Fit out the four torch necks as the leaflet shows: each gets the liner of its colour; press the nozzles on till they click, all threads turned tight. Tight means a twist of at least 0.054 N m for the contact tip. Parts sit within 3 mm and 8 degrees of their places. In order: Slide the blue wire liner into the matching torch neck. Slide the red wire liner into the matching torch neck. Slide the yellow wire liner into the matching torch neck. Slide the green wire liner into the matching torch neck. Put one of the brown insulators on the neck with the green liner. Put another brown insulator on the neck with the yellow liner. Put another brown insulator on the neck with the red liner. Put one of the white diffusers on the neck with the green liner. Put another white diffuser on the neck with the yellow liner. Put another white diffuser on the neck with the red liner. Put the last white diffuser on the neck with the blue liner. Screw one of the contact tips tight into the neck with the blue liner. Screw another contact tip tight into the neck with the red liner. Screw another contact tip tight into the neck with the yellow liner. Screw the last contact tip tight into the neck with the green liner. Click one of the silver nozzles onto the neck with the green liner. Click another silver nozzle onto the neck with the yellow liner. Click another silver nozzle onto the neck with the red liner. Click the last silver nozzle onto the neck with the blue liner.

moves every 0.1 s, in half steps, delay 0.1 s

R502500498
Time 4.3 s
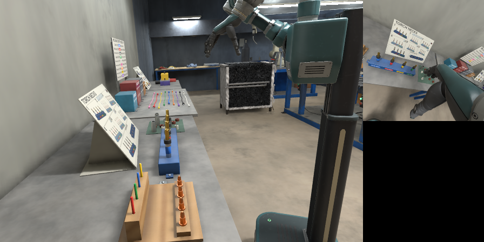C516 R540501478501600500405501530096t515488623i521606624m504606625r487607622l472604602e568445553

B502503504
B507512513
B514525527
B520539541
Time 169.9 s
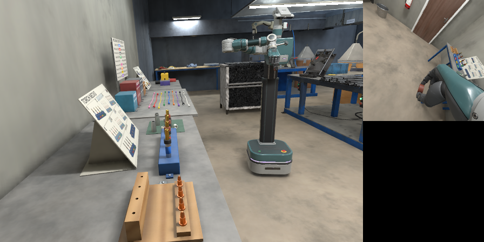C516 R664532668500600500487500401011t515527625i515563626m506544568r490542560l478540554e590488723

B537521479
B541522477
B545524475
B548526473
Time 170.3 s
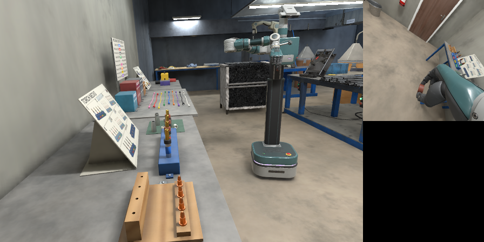C516 R664532654500600500481500402011t515527625i515563626m506544568r490542560l478540554e593488714

B551528471
B554529469
B557530468
B559531467
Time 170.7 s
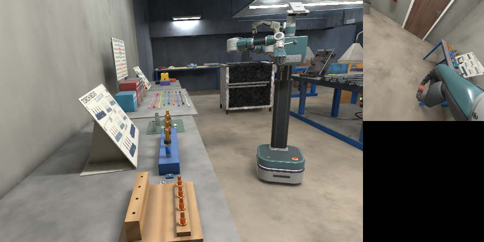C516 R662532636500600500473500404011t515527625i515563626m506544568r490542560l478540554e596488702

B560532466
Rt499505499 B562533465
B563534464
B565534464
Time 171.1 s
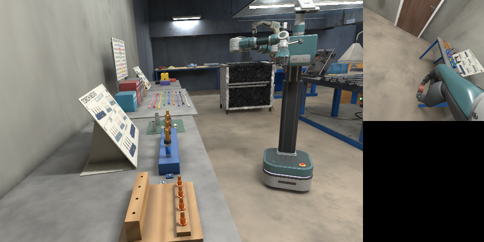C516 R658532615500600500464500407011t515527625i515563626m506544568r490542560l478540554e598488687

B565534464
B565534463
B565534463
B564534463
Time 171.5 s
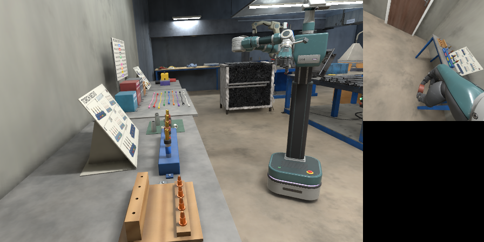C516 R652532592500600500455500411011t514527625i515563626m506544568r490542560l478540554e600488671

B563534465
B562533465
B561532466
B559531467
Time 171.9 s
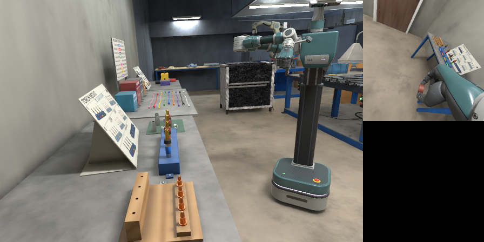C516 R643532572500600500446500416011t514527625i515563626m506544568r490542560l478540554e599488655

B557530468
Rt502505499 B554529469
B551528471
B548526473
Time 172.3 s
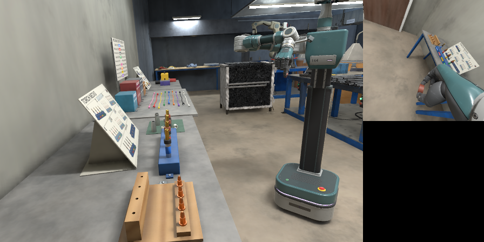C516 R634532554500600500439500421011t515527625i515563626m506544568r490542560l478540554e597488640

B545524475
B542523476
B538521478
B533519481
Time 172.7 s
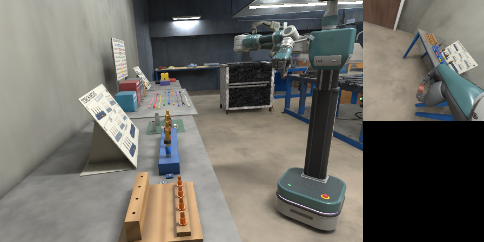C516 R625532540500600500434500425011t516527625i515563626m506544568r490542560l478540554e595488629

B529516484
B525514486
B521511488
B516509490
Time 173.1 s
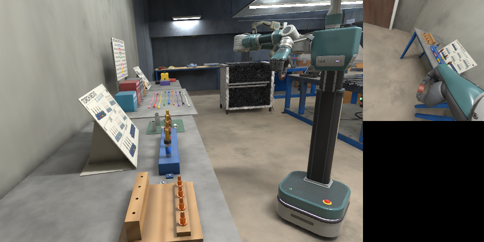C516 R620532532500600500430500428011t516527625i515563626m506544568r490542560l478540554e593488621

B512507493
Rt499505499 B507504496
B503502498
B503501498
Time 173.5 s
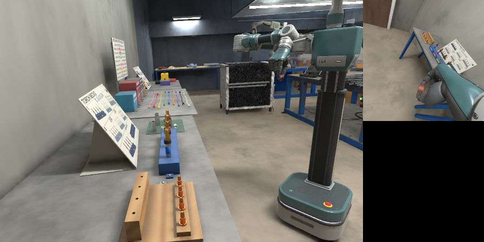C516 R617532529500600500429500430011t515527625i515563626m506544568r490542560l478540554e592488618

B506504496
B512507494
B517510491
B522512488
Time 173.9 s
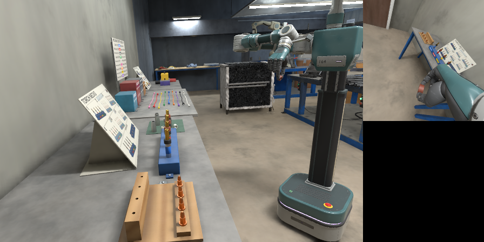C516 R616532527500600500428500431011t515527625i515563626m506544568r490542560l478540554e591488616

B526514486
B530516483
B534518481
B538521479
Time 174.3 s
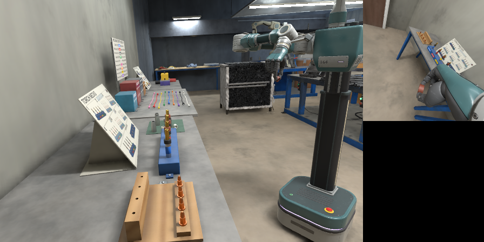C516 R609532520500600500425500434011t515527625i515563626m506544568r490542560l478540554e589488610

B541523477
B545525475
B548526473
B552527471
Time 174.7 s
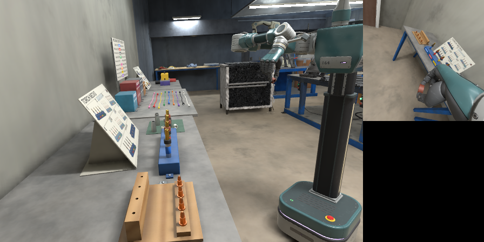C516 R599532508500600500421500439011t515527625i515563626m506544568r490542560l478540554e585488600

Rt502505499 B554528469
B557530468
B559532467
B561533466
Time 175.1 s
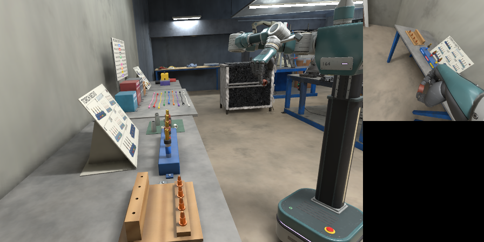C516 R585532495500600500416500446011t516527625i515563626m506544568r490542560l478540554e579488589

B562533465
B563533465
B564533465
Rt499505499 B564534464
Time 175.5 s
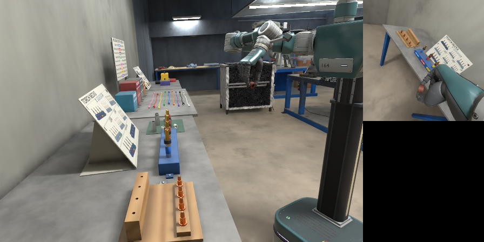C516 R567532481500600500411500454011t516527625i515563626m506544568r490542560l478540554e571488575

B564534464
B564534464
B564534465
B563533465
